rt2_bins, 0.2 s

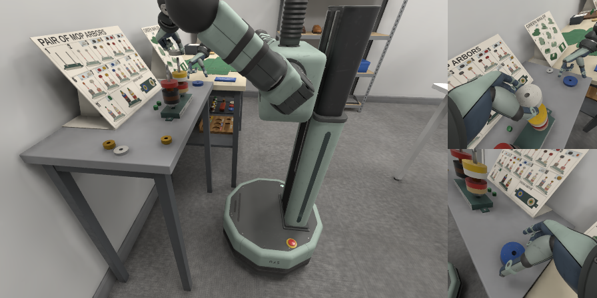R 432 -289 865, -20 46 -87, 91 42 1, 57, tips 13 -8 104, 12 86 105, 6 37 62, -8 34 55. L 447 -52 1017, -21 -46 -87, -91 42 0, 30, tips 13 -11 104, 12 -70 106, 5 -37 53, -8 -36 46. Base. Camera 177 740 1150, 9 -81 -57, -99 -11 0

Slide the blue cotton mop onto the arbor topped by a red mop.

0 128 126 123 128 128 128 74 128 128 128 128 128 128 128 128 128 128 128 128 128 128 128 128 128 128 206 128 128 128 128 128 128 128 128 128 128 128 128 128 128 128
